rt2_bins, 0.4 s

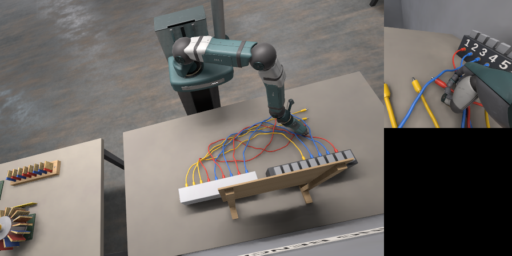R 339 518 827, -20 32 -93, 85 53 0, 0, tips 18 41 106, 19 57 107, 7 45 62. Base. Camera 799 75 2004, -45 -11 -89, 12 98 -18

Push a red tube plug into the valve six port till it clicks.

0 72 93 139 124 121 152 255 129 132 126 129 124 126 128 128 129 128 128 128
